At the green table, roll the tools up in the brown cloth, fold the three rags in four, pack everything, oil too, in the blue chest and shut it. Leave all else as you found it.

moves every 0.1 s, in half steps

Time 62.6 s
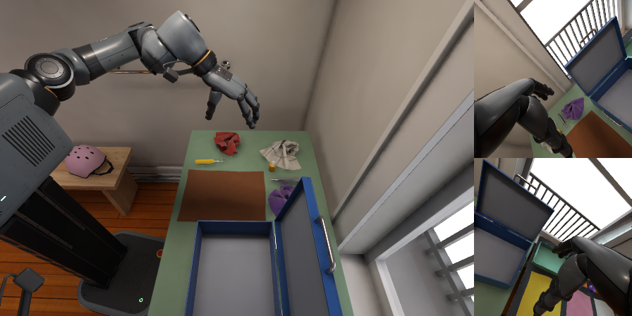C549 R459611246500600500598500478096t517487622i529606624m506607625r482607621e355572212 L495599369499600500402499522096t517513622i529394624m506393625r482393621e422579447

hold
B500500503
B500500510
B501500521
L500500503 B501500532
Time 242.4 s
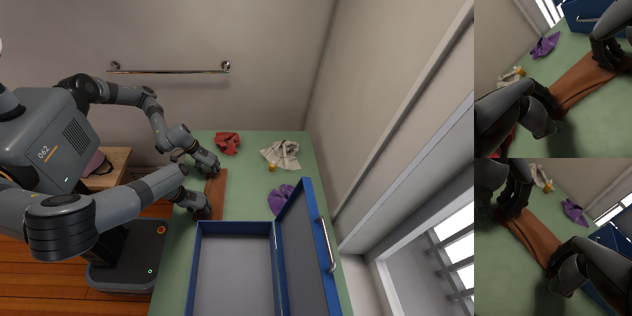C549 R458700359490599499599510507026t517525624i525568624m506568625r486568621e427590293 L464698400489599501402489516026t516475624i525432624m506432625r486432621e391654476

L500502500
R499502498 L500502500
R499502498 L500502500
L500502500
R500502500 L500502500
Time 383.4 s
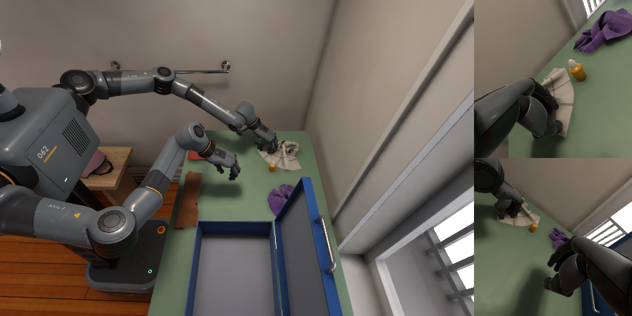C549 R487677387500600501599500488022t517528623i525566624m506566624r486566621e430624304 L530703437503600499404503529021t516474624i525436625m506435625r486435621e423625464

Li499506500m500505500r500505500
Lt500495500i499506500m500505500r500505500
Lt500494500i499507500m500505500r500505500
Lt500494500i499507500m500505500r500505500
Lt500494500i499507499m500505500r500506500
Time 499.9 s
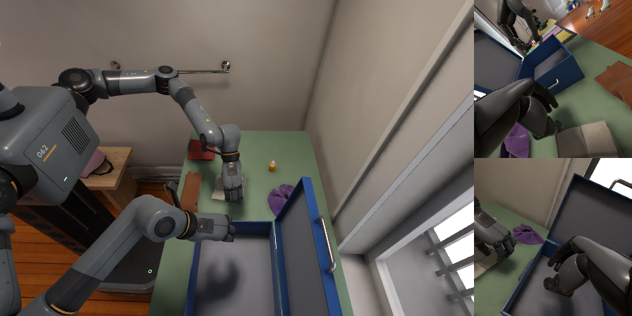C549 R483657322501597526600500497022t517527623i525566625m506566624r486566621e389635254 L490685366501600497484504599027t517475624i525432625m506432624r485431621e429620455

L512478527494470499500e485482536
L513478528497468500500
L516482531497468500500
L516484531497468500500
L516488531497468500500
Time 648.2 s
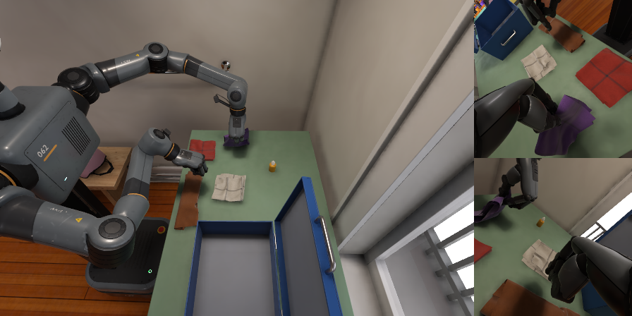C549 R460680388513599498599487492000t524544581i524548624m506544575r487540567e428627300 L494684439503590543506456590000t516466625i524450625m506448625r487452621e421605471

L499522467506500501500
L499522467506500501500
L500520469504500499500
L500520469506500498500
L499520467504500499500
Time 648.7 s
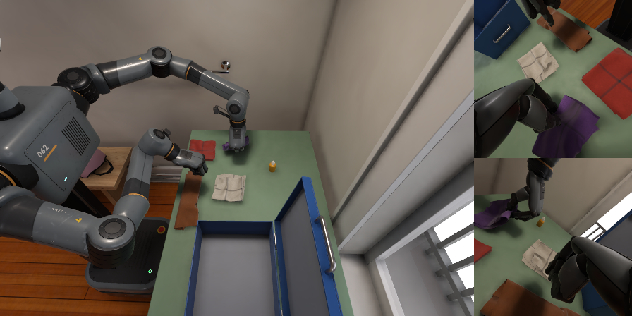C549 R460680388513599498599487492000t524544581i524548624m506544575r487540567e428627300 L494689431503588548506452587000t516466625i524450625m506448625r487452621e425607466

L499522467504500499500
L499522467504500499500e515502477
L500520469
L500518472503500500500
L497520474
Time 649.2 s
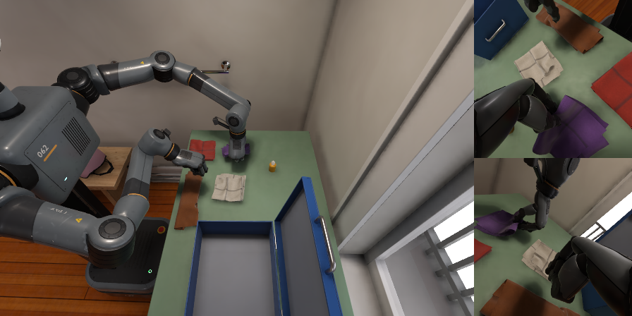C549 R460680388513599498599487492000t524544581i524548624m506544575r487540567e428627300 L494695422504586551506449586000t516466625i524450625m506448625r487452621e428609460

L498516478503500500500
L499512483
L500506487
L499504493
hold
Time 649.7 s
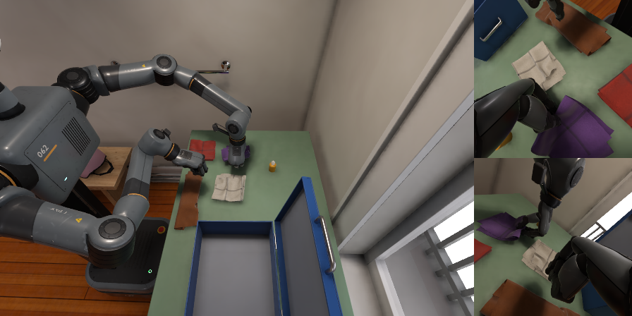C549 R460680388513599498599487492000t524544581i524548624m506544575r487540567e428627300 L494698418503585552506447585000t516466625i524450625m506448625r487452621e430610457

hold
hold
L500500497t502480493i499509496m500505497r500498501
L499500496t501492497i500498500m500495499r499490501
L499502496t501506499i501485501m500487500r499483501
L499500496t500512499i502482500m500487499r498479501
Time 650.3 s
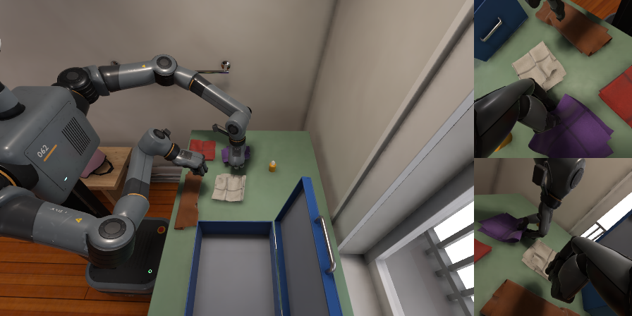C549 R460680388513599498599487492000t524544581i524548624m506544575r487540567e428627300 L493698418503585552506447585004t517464623i524445625m506443625r487443621e430611457

L501500494t500514500i502482500m500486500r499488499
L501500494t500508500i501492499m500492500r499494499
L499502496t500502500
L499502496
L499502496i500501500
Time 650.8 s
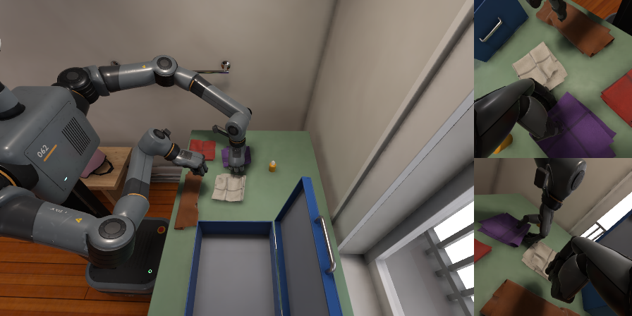C549 R460680388513599498599487492000t524544581i524548624m506544575r487540567e428627300 L493699416503585552506447585031t517477623i526429625m506430625r485430621e430611456

L501500494
L501500494497500500500
L499500496
hold
L499500498
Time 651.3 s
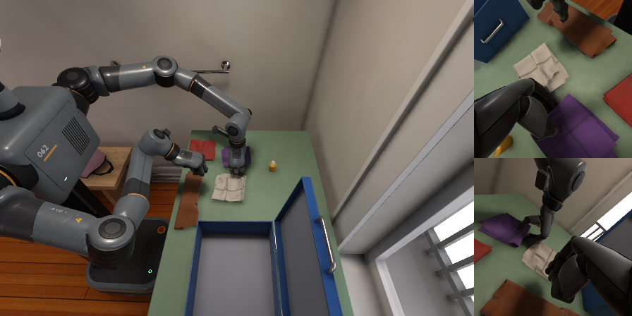C549 R460680388513599498599487492000t524544581i524548624m506544575r487540567e428627300 L493699415504586551506449586030t517476623i526430625m506430625r485430621e430611456

hold
hold
L501498494
L500496487497502500500
L499492477493502501500
L500488474488500502500
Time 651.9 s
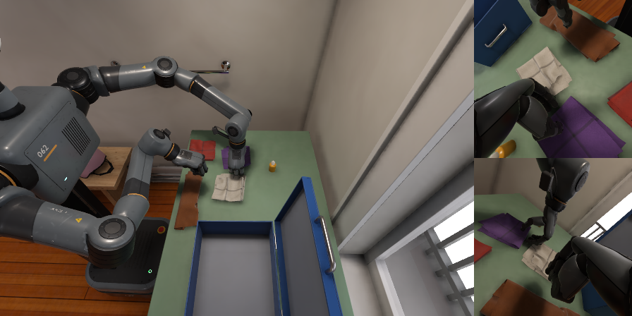C549 R460680388513599498599487492000t524544581i524548624m506544575r487540567e428627300 L493698412504587548507452587030t517476623i526430625m506430625r485430621e431611455

L499480483486498502500
L499470496483496501500
L500462503482494500500
L499456506482492500500
L499458506483490501500
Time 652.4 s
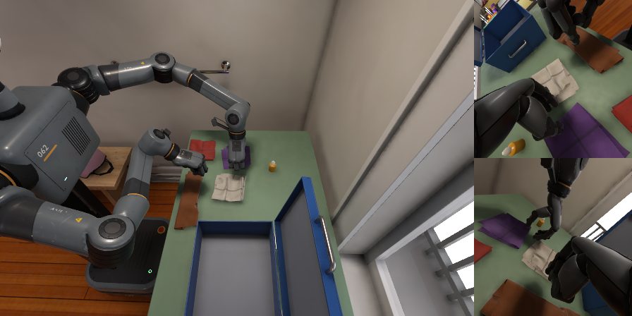C549 R460680388513599498599487492000t524544581i524548624m506544575r487540567e428627300 L493689410501594534502466594030t517476623i526430625m506429625r485430621e428610461

L501464504483490501500
L501470507486490502500
L500470510487488500500
L502470514487486500500
L503472519487486497500
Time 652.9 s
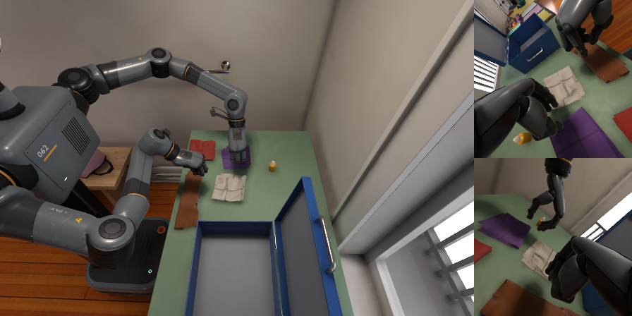C549 R460680388513599498599487492000t524544581i524548624m506544575r487540567e428627300 L494680413498598521491478597030t517476623i526430625m506429625r485430621e423608468

L502474522487486497500
L504476523489484499500
L505478525489484499500
L503480526490482498500
L502484524493484498500
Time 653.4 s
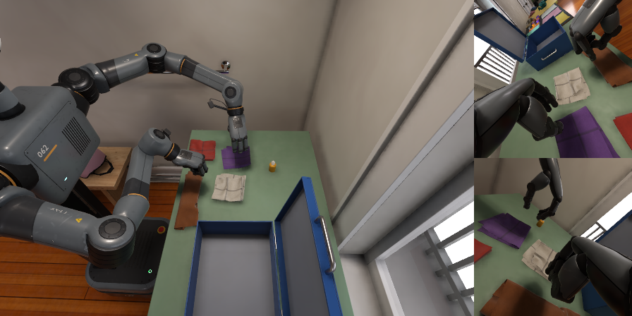C549 R460680388513599498599487492000t524544581i524548624m506544575r487540567e428627300 L495675419498599512476488596030t517476623i526430625m506430625r485430621e418607475

L502486522494486499500
L503490516494490499500
L500496510497494500500
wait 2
L500500500
hold
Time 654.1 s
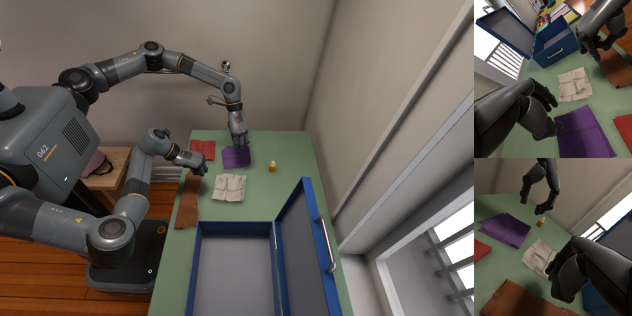C549 R460680388513599498599487492000t524544581i524548624m506544575r487540567e428627300 L495673422497600508470491595030t517476623i526430625m506430625r485430621e415606477

hold
Rt499501506i501508502m500500504
Rt498493526i502522504m500502520r500499513
Rt495470541i504542503m500523541r500508537
Rt494447533i505550498m500555543r497545552
Rt496453515m500553526r495561539
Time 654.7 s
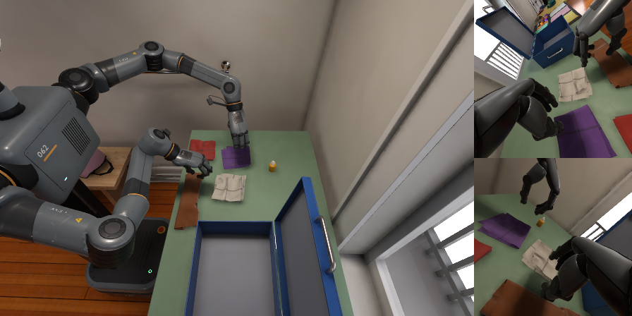C549 R460680388513599498599487492064t518506624i528594627m506580623r486564617e428627300 L495673422497600509470491595030t517476623i526430625m506429625r485430621e415606477

Rt498472501i502520495m500537507r496550515
Rt499488498m500517500r498523500
Rm500508499r499513497
Rr499508498
Rt500504501i500497501m500498500r500500499
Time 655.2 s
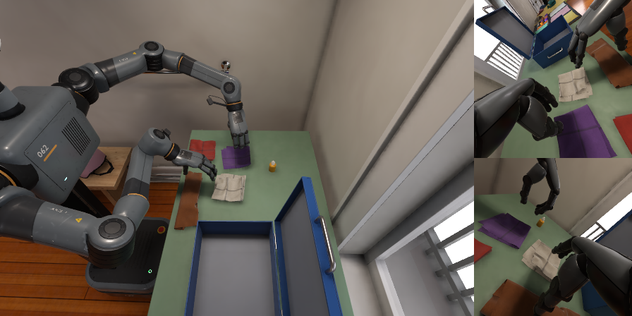C549 R460680388513599498599487492096t517487622i529605624m506606624r482606621e428627300 L495673422497600509470491595030t517476623i526430625m506429625r485430621e415606477

R497500497i500495501m500495500r500496500 L498498504500498500500
R495500494501500502500t500507501m500495500r500495500 L498496510499496498500
R493500488500498503500t500505501i500497500m500495500r500495500 L494492518497492500500
R489500483501498504500t500505501i500504499m500499500 L492488525496488498500
R484502477501498504500t500509501i500502499m500499500 L490484535496484498500
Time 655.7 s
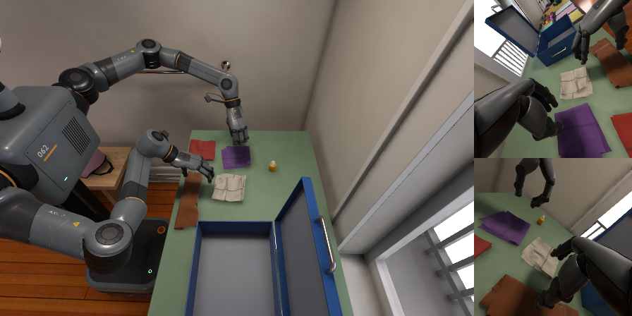C549 R458680386511599499599489493086t517496624i528597626m506600625r483598621e427627298 L494671426498600506463493593030t517476623i526430625m506429625r485430621e412605480

R481504474501498504500t500501500i500502498m500498500 L488482541495480497500
R483508473499496506500t500503500i500501499 L486482546495478497500
R481510474501496507500t500496499i500501499 L486484546495478497500
R482510476501498507500 L485484544496478498500
R484512477499498506500 L483486542496480498500
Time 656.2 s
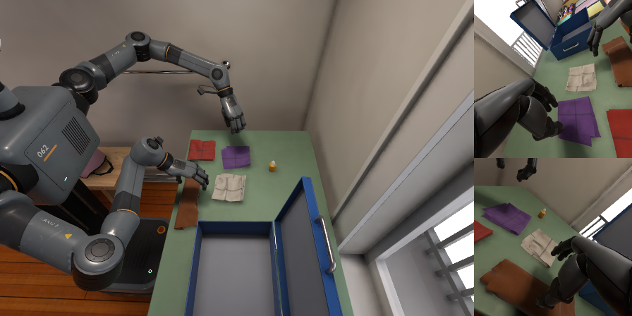C549 R453682379506600500600494495085t517497623i528598625m506598625r483598621e425628290 L490667438500600502445498583030t517476623i526430625m506429625r485430621e401601488

R486514480501498504500t500498500e492496478 L485486544496478498500
R487514482501498504500 L485490544497478500500
R489514483 L485490541497478500500
R488516486500500503500 L484492540500478500500
R490518488500500503500 L484492540500478500500
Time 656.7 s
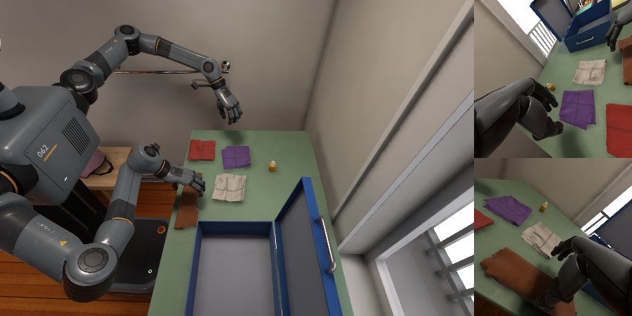C549 R450686374503600500600497496086t517495623i528598625m506598625r483598621e422629285 L486664449500600500429500570030t517476623i526430625m506430625r485430621e390596492

R491520489500500503500 L484494540500478500500
R490524491500500503500 L484494540500478500500
R491526492500500503500 L484494537500478500500
R495528494500500503500 L483494535500478500500
R496530495 L483496535500478500500
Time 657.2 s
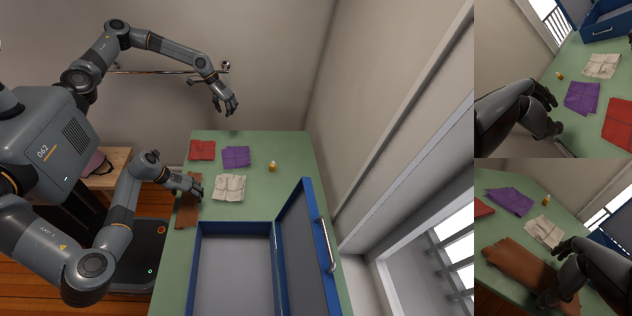C549 R448693372500600500600500496086t517495623i528598625m506598625r483598621e420631283 L482662459501600500416500554030t517476623i526430625m506429625r485430621e381592494

R497530500 L483498535500478500500
R498528501 L484498531500478500500
R500524500e500504503 L486498527500482500500
R500518497 L489498522500486500500
R502512499 L493498514498490501500
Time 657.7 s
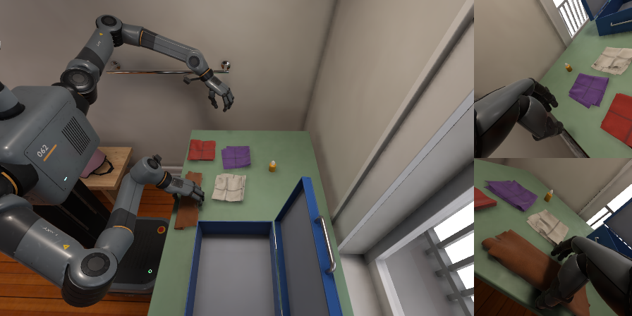C549 R448699372500600500600500497086t517495623i528598625m506598625r483598621e420634284 L478662467501600500408501539030t517476623i526430625m506430625r485430621e374588494

R500508500 L495500509
L497500505500498500500
L498500501
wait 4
R499500498
hold
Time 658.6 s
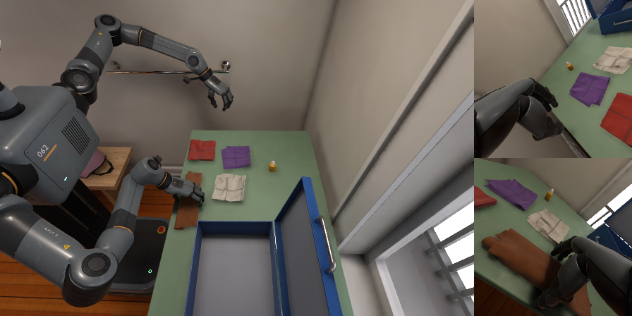C549 R448700372500600500600500496086t517495623i528598625m506598625r483598621e419634284 L478662468500600500407500537030t517476623i526430625m506429625r485430621e373588494

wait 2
R500502500
R500504500
R500504500500500497500
R500504500
hold
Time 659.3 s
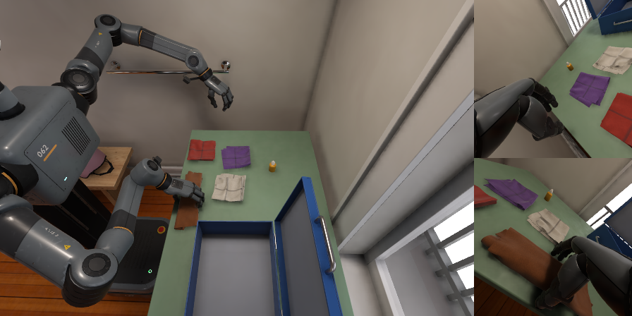C549 R448701372501600500600499496086t517495623i528598625m506598625r483598621e419635284 L478662467500600500407500537030t517476623i526430625m506429625r485430621e373588494

hold
hold
Rt500506500i500495500m500495500r500495500
R500500500
Rt500505500i500495500m500495500r500495500
Rt500505500i500495500m500495500r500495500
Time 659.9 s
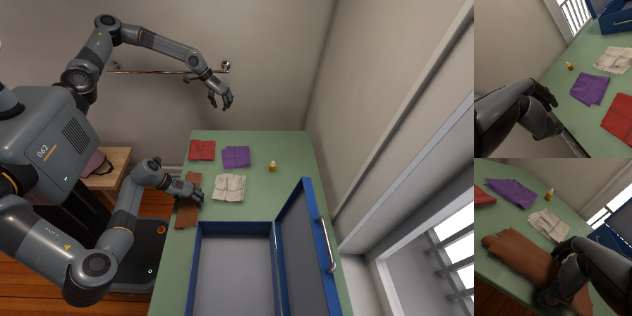C549 R448701372501600500600499496074t517501624i528592625m506593625r483593621e419635284 L478662467500600500407500537030t517476623i526430625m506429625r485430621e373588494

Rt500505500i500495500m500495500r500495500
Rt500505500i500495500m500495500r500495500
Rt500505500i500495500m500495500r500495500
Rt500505500i500495500m500495500r500495500
Rt500505500i500495500m500495500r500495500
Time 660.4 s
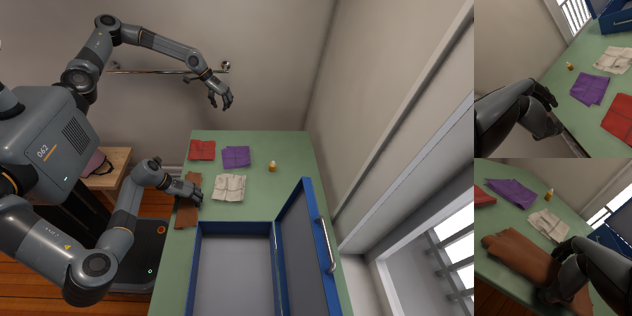C549 R448701372501600500600499496062t517507624i527586625m506586625r484584621e419635284 L478662467500600500407500537030t517476623i526430625m506430625r485430621e373588494

Ri500495500m500495500r500495500
Rt500505500i500495500m500495500r500495500
Rt500501500m500495500r500495500
Ri500495500m500495500r500495500
Rt500501500i500495500m500494500r500495500
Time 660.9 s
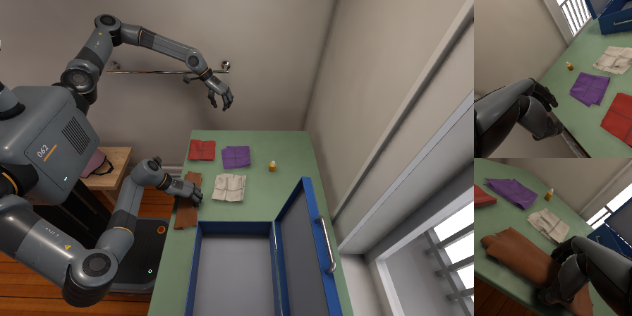C549 R448701372501600500600499496060t517505623i527582625m506582625r485577621e419635284 L478662467500600500407500537030t517476623i526430625m506429625r485430621e373588494

Ri500495500m500494500r500495500
Rt500502500i500495500m500494499r500495500
Ri500495500m500494499r500495500
Rt500503500i500495500m500494499r500494500
Ri500495500m500494500r501494500
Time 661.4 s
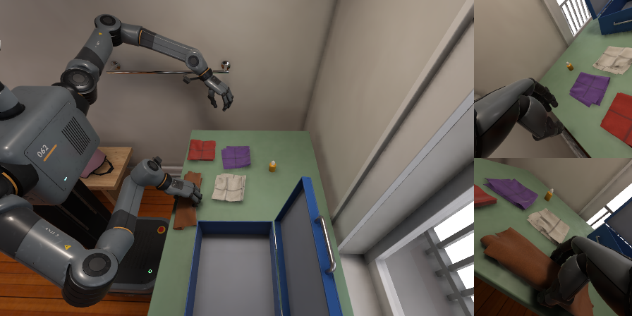C549 R448701372501600500600499496060t518501623i526578625m506577625r485572622e419635284 L478662467500600500407500537030t517476623i526430625m506429625r485430621e373588494

Ri499495500r501494499
Rt499504500i499494499m500494499r501493499
Rt499504500m500493499r501493499
Rt499504500i499494499m500493499r500498499
Ri500499500m500498499
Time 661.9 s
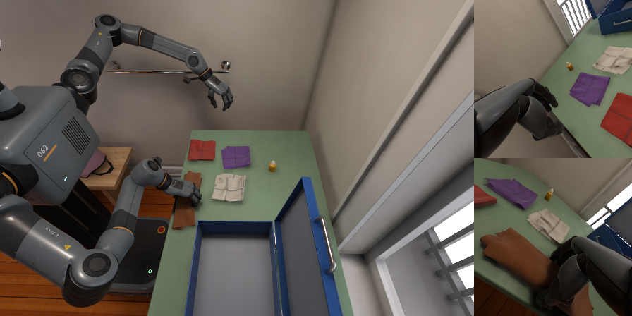C549 R448701372501600500600499496059t518499623i526575625m506574626r485569621e419635284 L478662467500600500407500537030t517476623i526430625m506430625r485430621e373588494

Rt499511501i500496500m500497499
Rt499518501i499493499m500495498r500498499
Rt500523500i499490498m500493498
Rt500522500
Rr500498500
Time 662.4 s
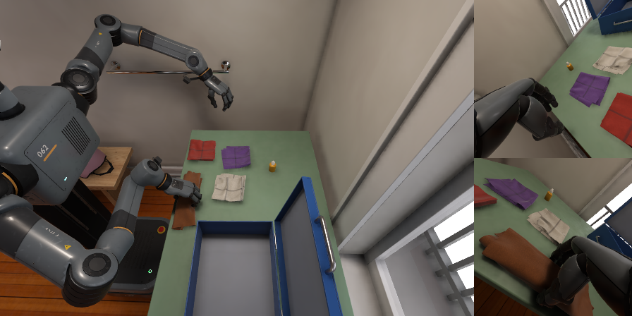C549 R448701372501600500600499496058t517500623i526575625m506575625r485570621e419635284 L478662467500600500407500537030t517476623i526430625m506429625r485430621e373588494

hold
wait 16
R500496500
R500494500
R500490500
R500486500
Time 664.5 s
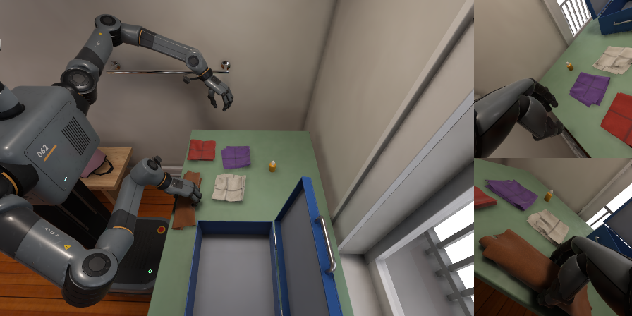C549 R448700372501600500600499497058t517500623i526575625m506575625r485570621e419635284 L478662467500600500407500537030t517476623i526430625m506429625r485430621e373588494

R502484499
R502482499498500501500
R502482499
R500482500
R500482500
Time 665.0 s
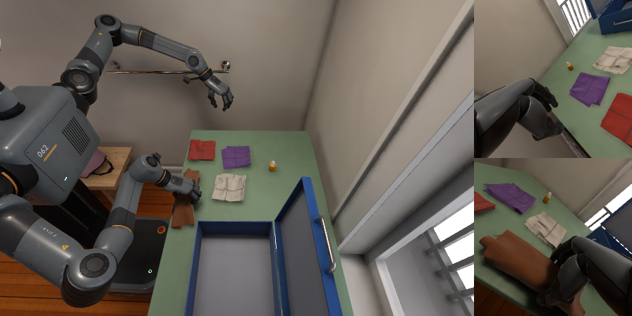C549 R448696372501600500600499497058t517500623i526575625m506575625r485570621e420633283 L478662467500600500407500537030t517476623i526430625m506429625r485430621e373588494

R503482500
R503484500501500502500
R500484500e504486499
R500488500
R500492500
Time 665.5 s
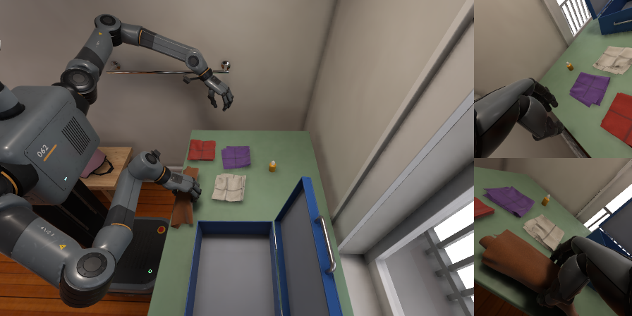C549 R448692372500600500600500497058t517500623i526575625m506575625r485570621e421631283 L478662467500600500407500537030t517476623i526430625m506429625r485430621e373588494

hold
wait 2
R500498500
R500496500
R500492500
R500488500
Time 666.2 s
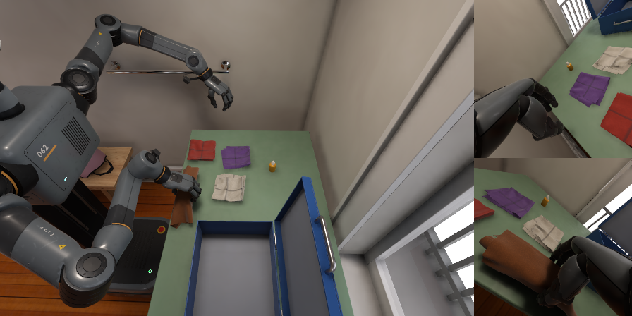C549 R449691372500600500600500497058t517500623i526575625m506575625r485570621e421630283 L478662467500600500407500537030t517476623i526430625m506430625r485430621e373588494

R499484498
R499478498
R500472500
R500464500
R502460499
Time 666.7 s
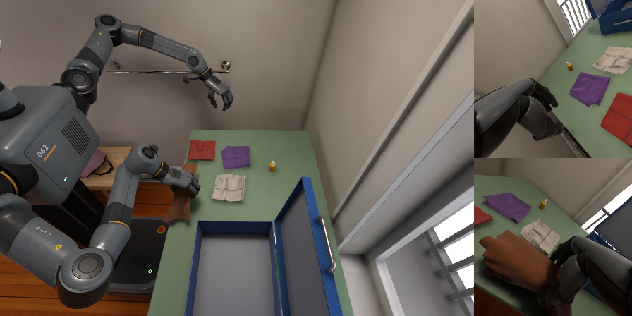C549 R449684372500600500600500496058t517500623i526575625m506575625r485570621e421628282 L478662467500600500407500537030t517476623i526430625m506429625r485430621e373588494

R502454499
R502450499e507470496
R503442497
R505440496
R506436495
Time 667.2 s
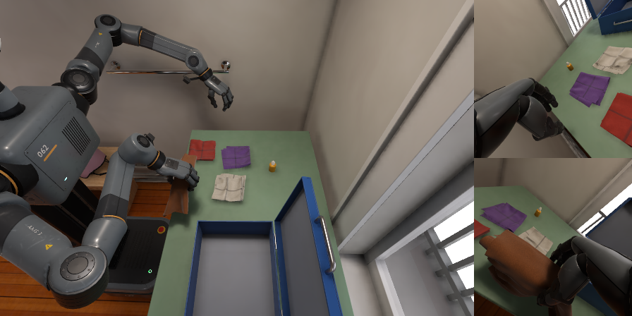C549 R449670371500600500600500497058t517500623i526575625m506575625r485570621e422621281 L478662467500600500407500537030t517476623i526430625m506429625r485430621e373588494

R509432492
R513430487
R516432482
R519442476e493464482
R520458473
